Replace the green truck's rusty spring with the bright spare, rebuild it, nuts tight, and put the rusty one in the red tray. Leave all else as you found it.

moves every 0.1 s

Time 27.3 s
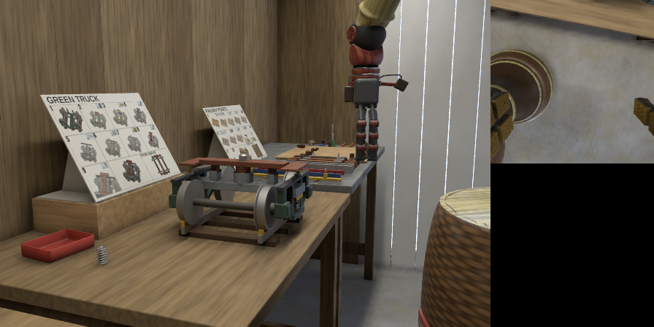C509 R567543519500600500516500599132e592401448

R501498499
B501497499
B503490497
B505480493
B507470490
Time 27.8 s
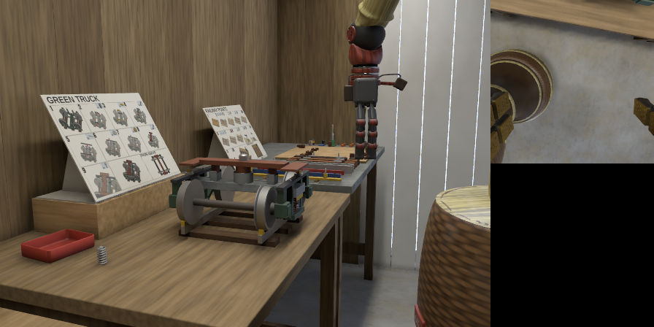C509 R568542524500600500517500599132e592401452

B510460486
B512451483
B514444481
B515438479
B516433477
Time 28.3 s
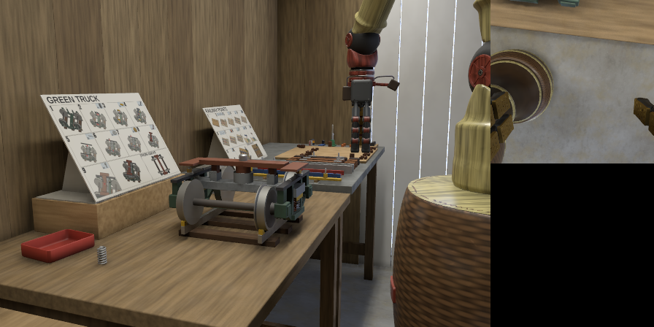C509 R574542555500600500523500597132e593401479

B517429476
B517428476
B517429476
B517431477
B516434478
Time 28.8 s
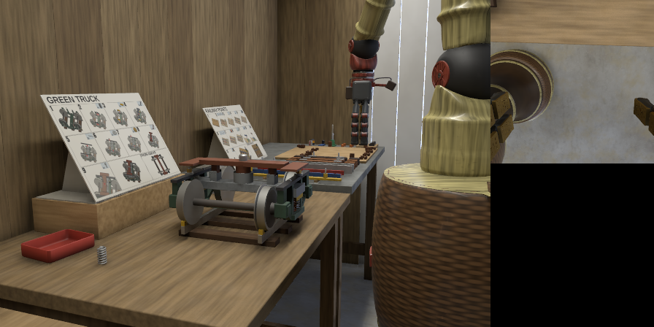C509 R584543595500600500531500595132e597401516

B515439479
B513446481
B511454484
B509463488
B507473491
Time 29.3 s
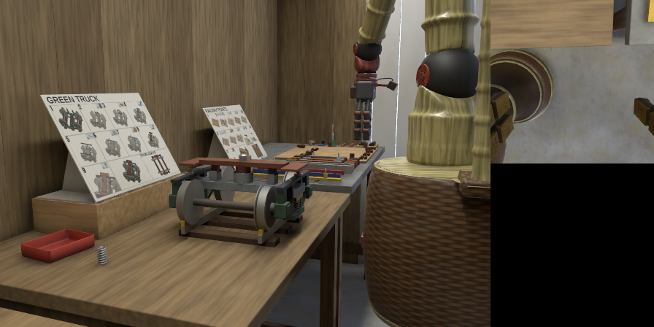C509 R594542621500600500537500593132e602400543

B504484495
hold
hold
hold
hold
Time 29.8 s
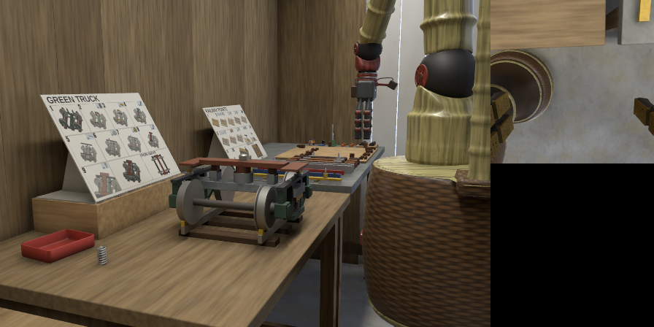C509 R595542623500600500537500593132e603400547

hold
R489497492500500500460
R476494480500500500460
R461491468500500500460
R453490462
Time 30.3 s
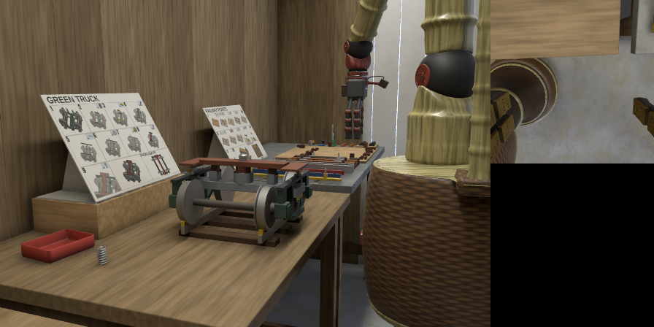C509 R583540615501600500537500593128e600399543

R448490460500499501460
R448490460500500501460
R448491459499500501460
R448490458499500501460
R447490459499499501460
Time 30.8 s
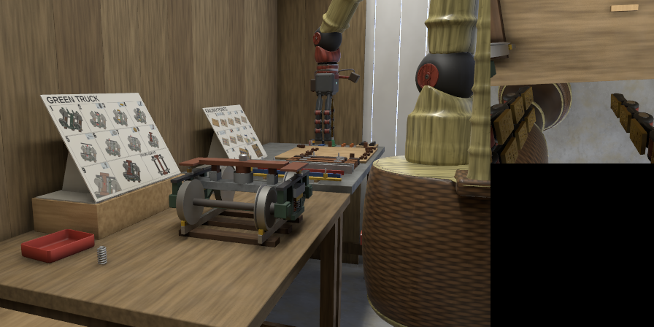C509 R556536595501600501537499593085e594395530

R446490459499499501460
R446491459499500502460
R447491459499500502464
R447491459
R446491459
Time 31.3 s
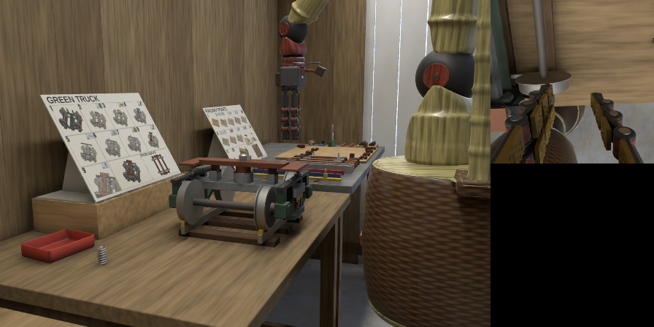C509 R529532575501600501537498593040e588394522

R446493459
R447494459
R448494460
R451495462
R459496469
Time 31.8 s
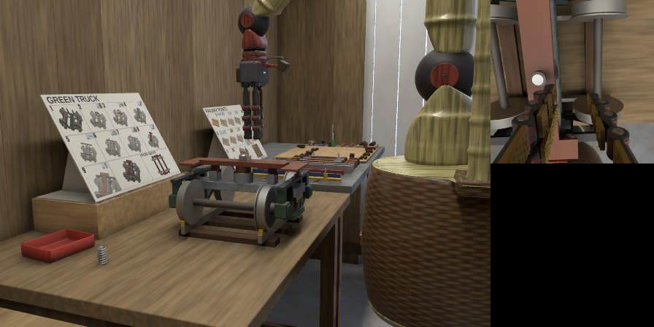C509 R503530556501600501537499593035e578395519

R470497477
R484498488
hold
hold
hold
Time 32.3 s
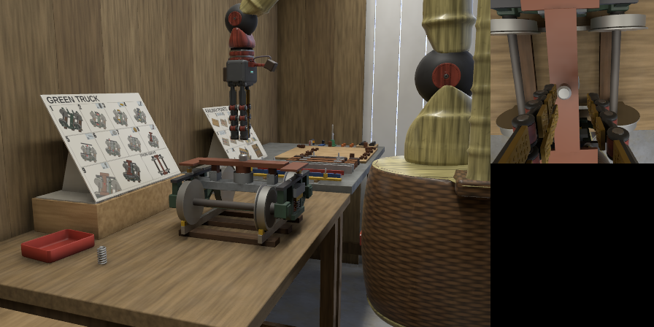C509 R497530551500600500537500593035e574396518

R501499500
hold
hold
R502498500
hold
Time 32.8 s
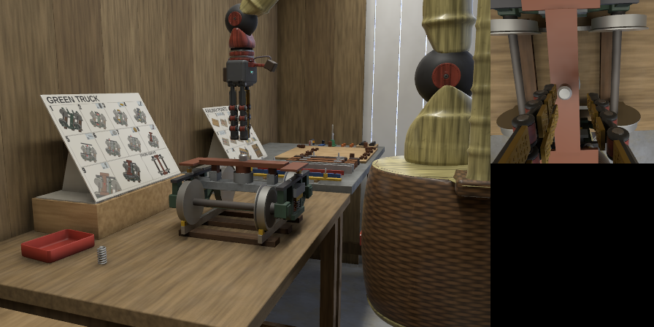C509 R496530551500600500537500593035e574396518

R502497501
hold
hold
hold
R501508495
R501516490
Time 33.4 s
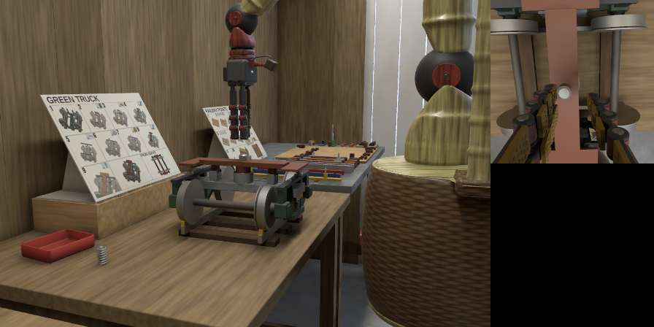C509 R496530551500600500537500593035e573397518

R502523490
R501521495500501500500
R502521499
R501517500
R501509501
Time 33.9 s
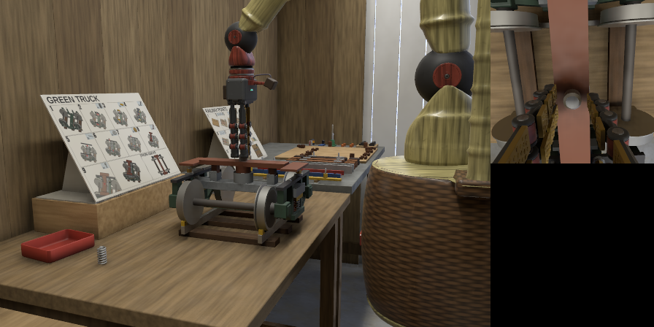C509 R496542548500600500538500593035e567400519

hold
hold
R502499500499500500478
hold
R501499501500500500500
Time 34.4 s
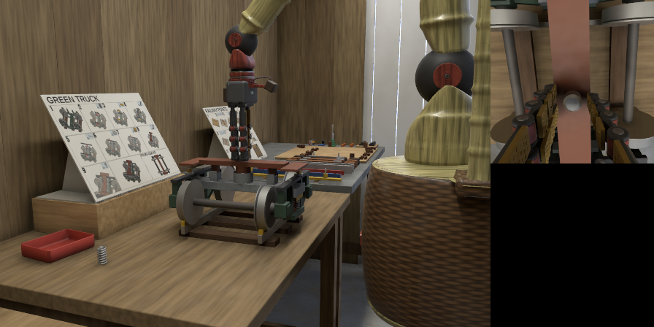C509 R497543548500600499537501593036e567400520

hold
hold
hold
hold
hold
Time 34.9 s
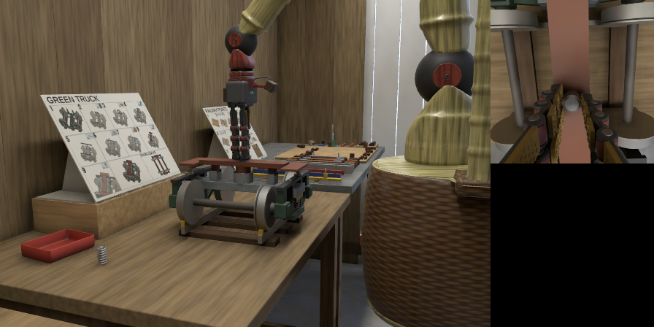C509 R497543548500600500537500593020e567400520

hold
hold
R501498500500500500490
hold
R501497500
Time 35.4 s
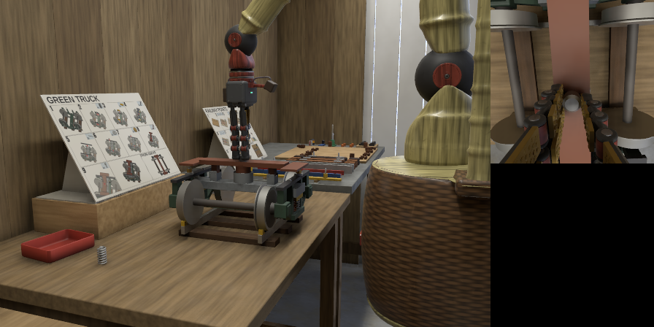C509 R496543548501600500537500593020e567400520

R501491501
R501483501
R502475501
R502471500
R502470500
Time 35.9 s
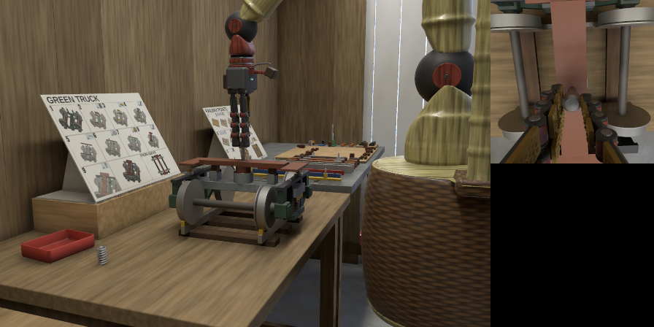C509 R497533548500600500537500593019e572397518

R501474500
R500483501
hold
hold
hold
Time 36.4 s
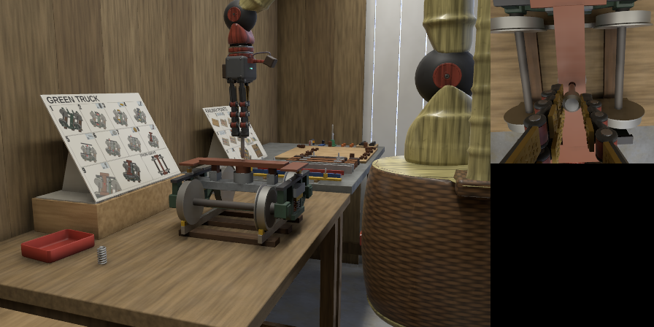C509 R496528548501600500537500593019e575396517

hold
hold
hold
R503498501
hold
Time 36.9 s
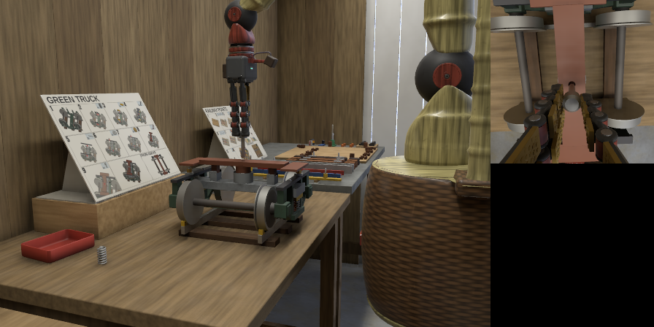C509 R497527548501600500537500593019e575396517

hold
hold
R505493514
R509491530
R513502547
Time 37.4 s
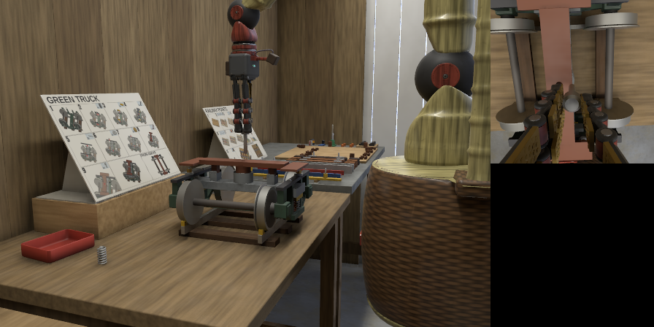C509 R499526555500600499537501593019e576395518

R515520556
R515536558
R514544554
R514552547
R513555542
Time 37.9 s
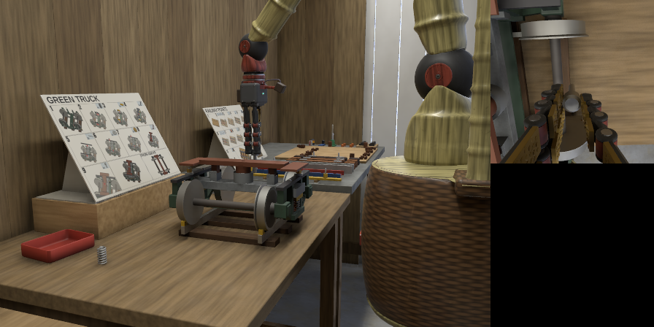C509 R506547582501600498538501593019e567404534

R511559535
R508559527
R505551515
R503539506
R501524500
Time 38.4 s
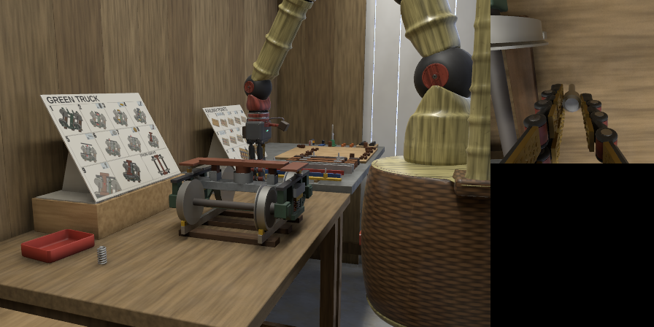C509 R508572593501600499537500593019e557418550

R501515498
R500506498
hold
hold
R501500499
R501499499500500500516
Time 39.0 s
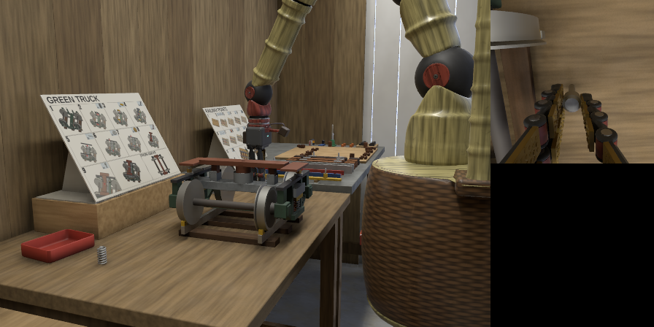C509 R508575592500600500537500593019e555421551

hold
hold
hold
hold
hold
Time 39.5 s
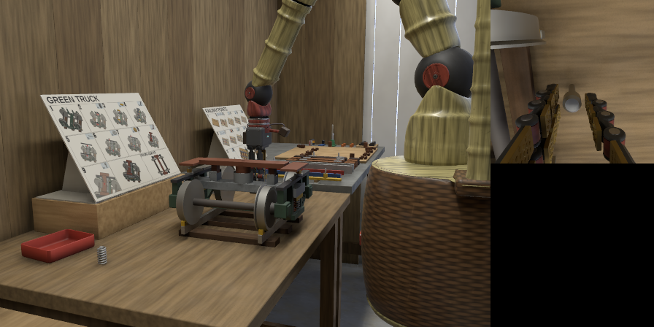C509 R509575592501600500538500593035e555421551

hold
hold
hold
hold
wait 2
R499498498
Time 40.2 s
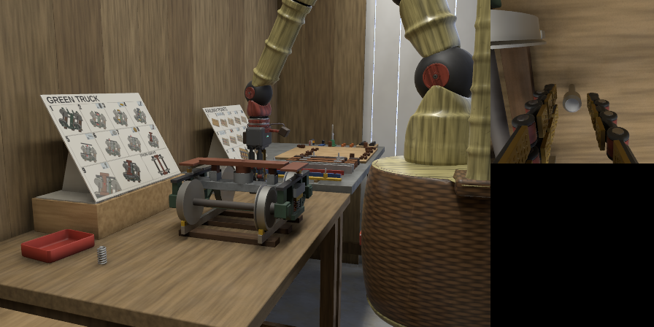C509 R509575592501600500538500593035e555421551

hold
hold
R501499499
hold
hold
R501484499
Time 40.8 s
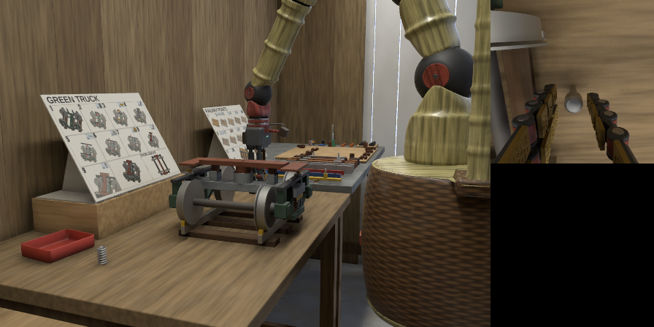C509 R508575592501600500538500593035e555421551

R500469497500500500524
R498452490
R497446478
R492443467
R489447457
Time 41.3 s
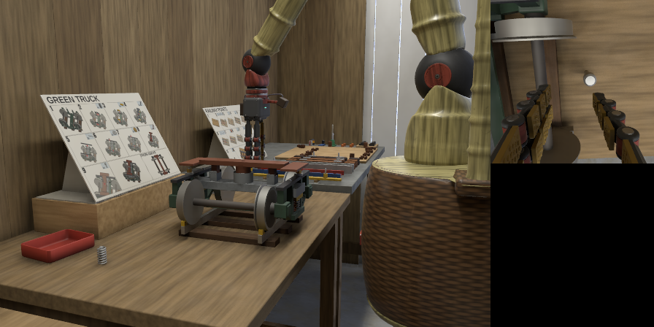C509 R506551583500600500537500593053e564408539

R487454449
R486462444499500500500
R486474440
R486485441
R488498451
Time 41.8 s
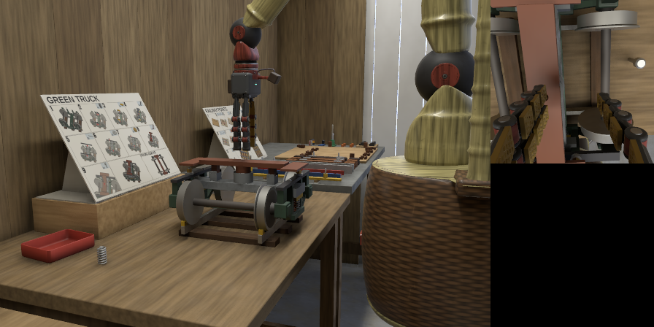C509 R498537555500600501537499593059e571399522

R492508465
R497508482
R500503494
R501499500
hold
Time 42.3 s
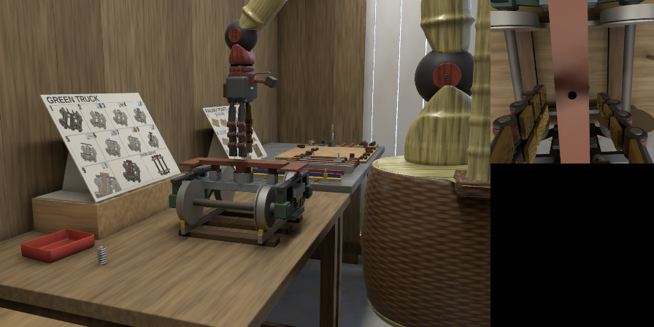C509 R497540548500600500537500593059e569400519

hold
hold
hold
R501499501
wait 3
R501507501
R501516501
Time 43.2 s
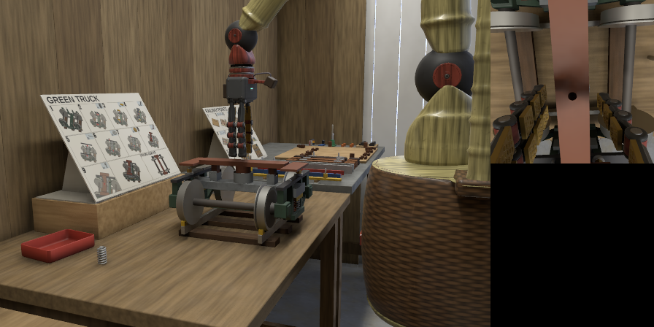C509 R496541548500600500537500593059e568400519

R502520501
R501515501
R502507500
R502501500
hold
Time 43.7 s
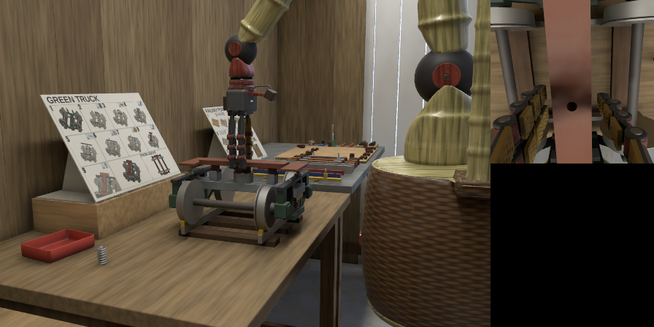C509 R497548548500600500537500593059e564403521

R501498500500500500474
hold
hold
hold
hold
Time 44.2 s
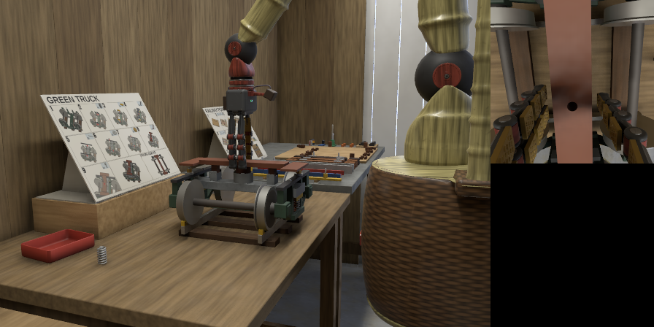C509 R496548548501600500537500593057e564403521

hold
hold
hold
hold
hold
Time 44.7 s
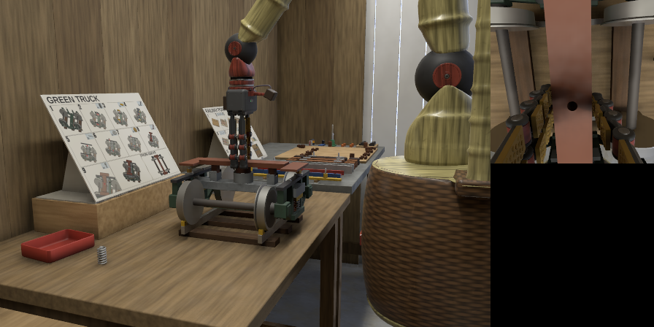C509 R496548548501600500537500593043e564403521

hold
hold
R501497501
R501491501
R501485501
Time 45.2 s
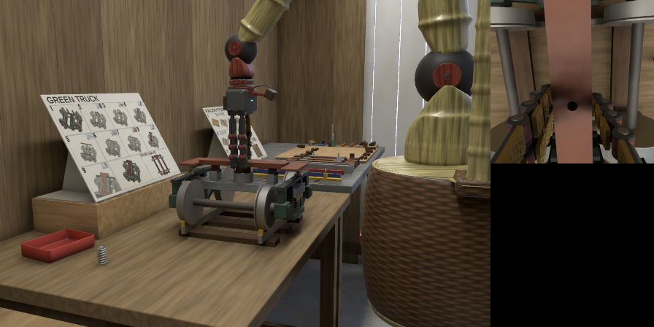C509 R497547548501600500537500593043e565402521

R501485501
R502490500
hold
R500496501
hold
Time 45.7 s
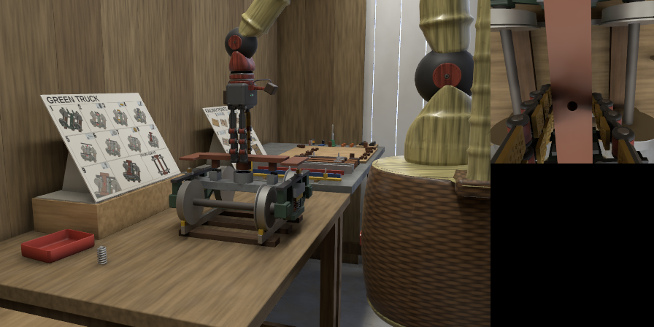C509 R497544548501600500537500593043e566401520

hold
hold
R502496500
hold
hold
hold
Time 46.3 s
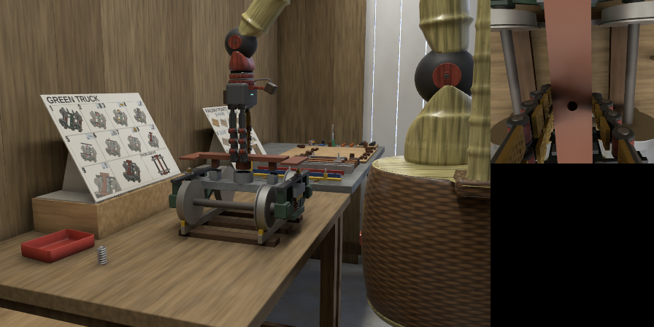C509 R497544548501600500537500593043e567401520

R499489494500504501500
R496481485500510501500
R492476475500516500500
R489477468500519499500
R486481464500522500500
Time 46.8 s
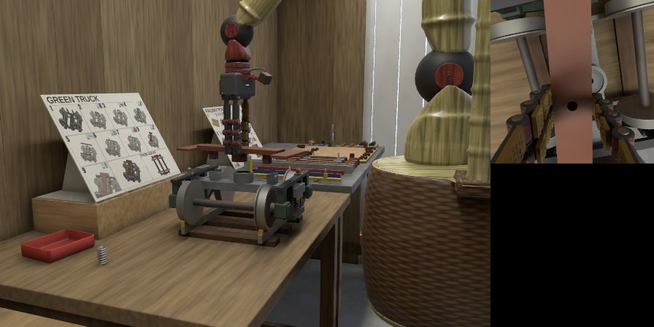C509 R493537539501600500555500583043e569399515

R486483463499523501500
R487486463499523500500
R487488464499523500500
R487491463499523500500
R487494463499523501500
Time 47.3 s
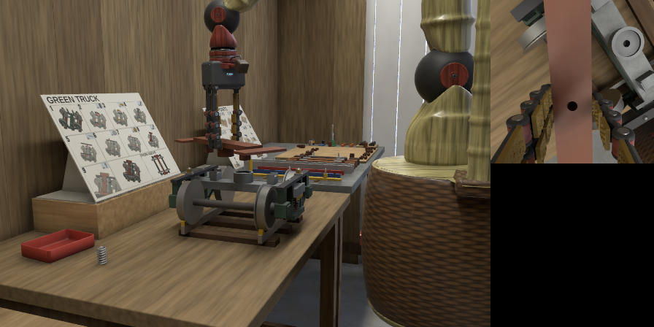C509 R486532520501600500585499553043e568398509

R487496463499523501500
R487499463499523500500
R486502463499523500500
R486506463499523500500
R487511464500523501500
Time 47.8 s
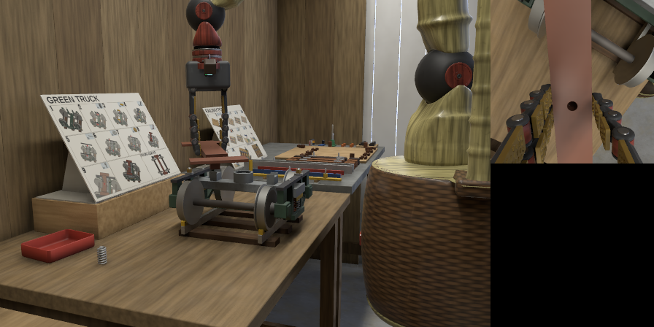C509 R478533501501600500599499514043e562400503

R488516465500522501500
R489522467499521500500
R489527469499519500500
R490534473499517500500
R492539477499515501500
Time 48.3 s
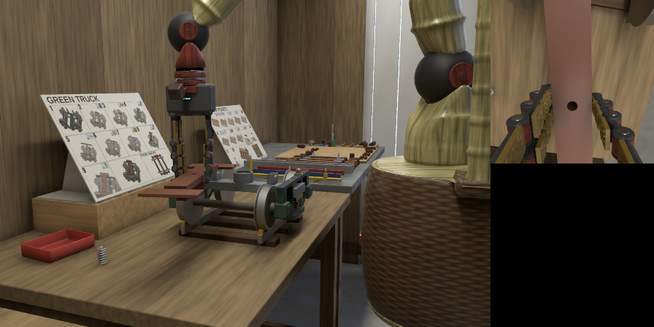C509 R471547484501600500598499478043e550408495

R494545482499512501500
R496548486500509501500
R498551491500506501500
R499549495500504501500
R501542499
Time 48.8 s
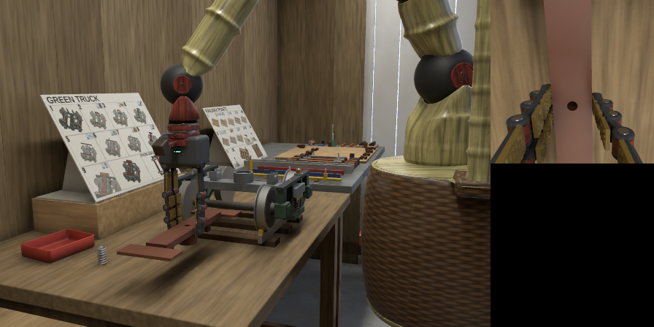C509 R468572477501600499593499463043e535422490

R501531500
R502520501
R502511501
R502504501
R501499501
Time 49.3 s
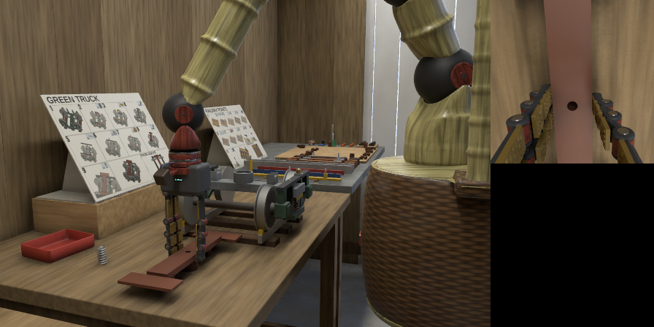C509 R469584477500600499593500463043e530429489

hold
hold
R501500501500500500517
hold
hold
hold
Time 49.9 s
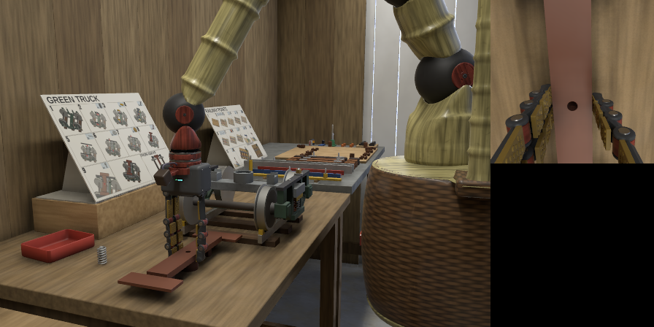C509 R469584477500600499593500463046e530429489

hold
hold
hold
hold
hold
hold
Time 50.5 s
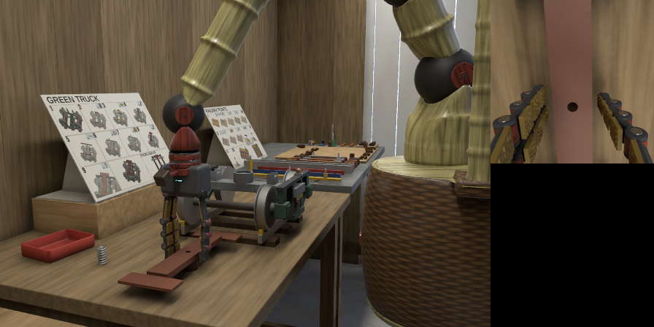C509 R469584477500600499593500463060e530429489

R501484501
R503468502499500500464
R510452510499502500500
R521448521500504500500
R530449532500507500500
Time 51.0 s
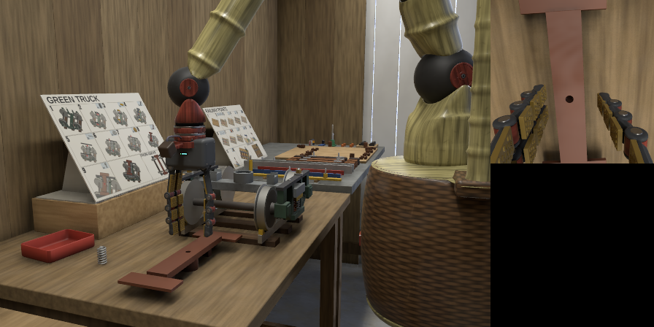C509 R472569481499600499592500460059e540418493

R537454539501509499500
R542460544501510498500
R543464546501510498500
R545468548500510499500
R546471549501511499500
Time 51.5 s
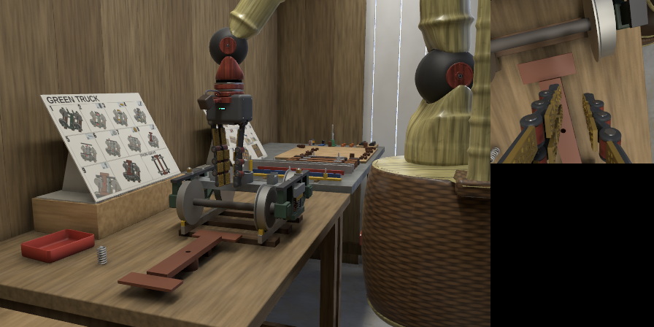C509 R492549502499600498584500446024e564402503

R548476550501511499500
R548480550501511498500
R549485551501511498500e534488511
R548490552501512499500e530489509
R549498552501512499500
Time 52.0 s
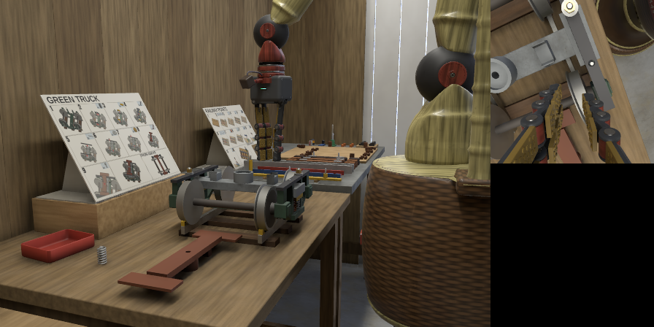C509 R516540527499600498572500431024e585394509

R547506549501511499500
R539512540502509498500
R528514529502506498500
R515510515502503499500
R506504506
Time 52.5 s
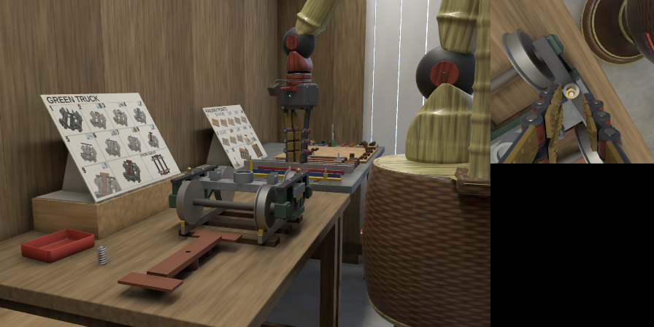C509 R532545544500600499562499422024e590394513

hold
hold
R501505500
R501512500
R501514500
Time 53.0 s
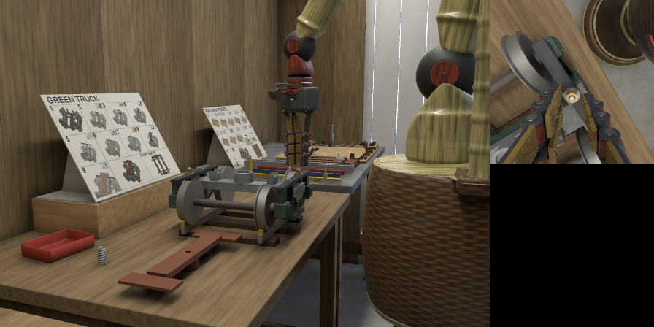C509 R532548544500600500562500421024e588395514

R501511501
R502506500
hold
hold
R501498500500500500483
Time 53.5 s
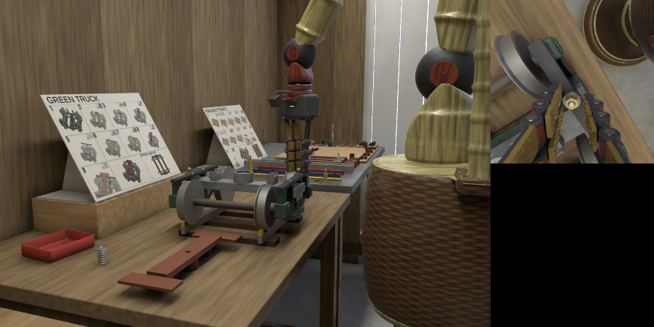C509 R533551544500600500562500421024e585396516

hold
hold
hold
hold
hold
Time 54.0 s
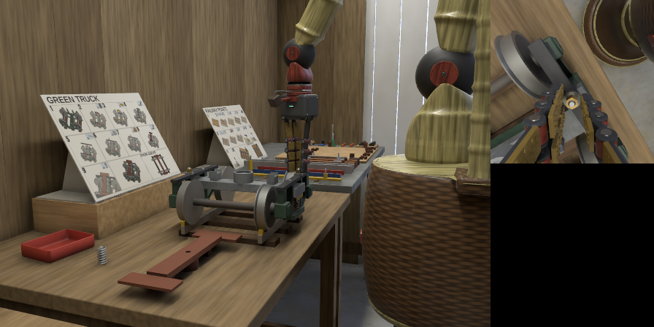C509 R532551544500600500562500421016e585396516

hold
hold
hold
hold
hold
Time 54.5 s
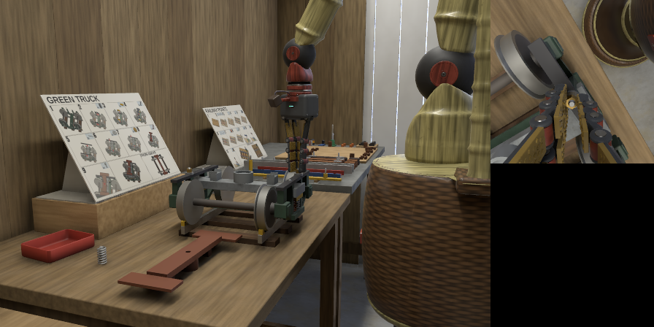C509 R532551544500600500562500421011e585396516

hold
hold
hold
R501498501500478501500
R501498501500455501500
R501498501500442500500
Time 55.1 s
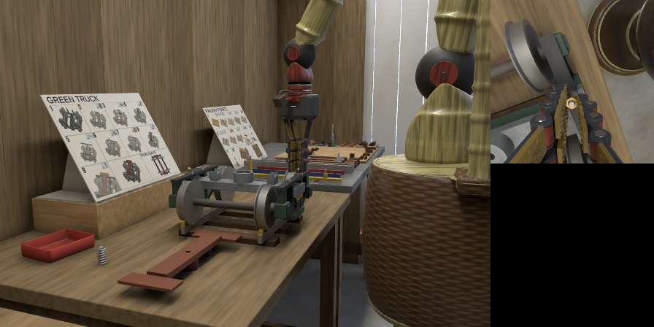C509 R532551544500600500582500443010e585396516

R501498501500441500500
R501498501500442500500
R501498500500442500500
R501498500500441500500
R501498500500441500500
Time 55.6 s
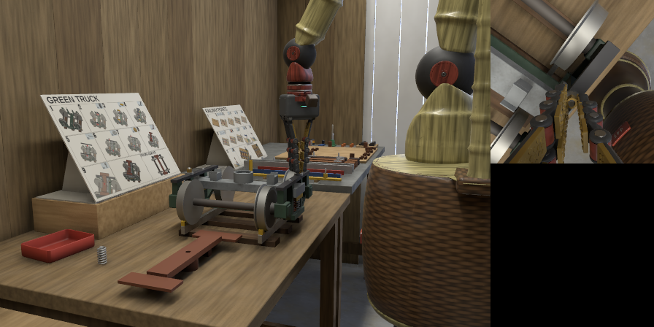C509 R532551545500600500592500540010e585396516

R501498500500441500500
R501498500500442500500
R501498500500442500500
R501498500500441500500
R502498500500441500500
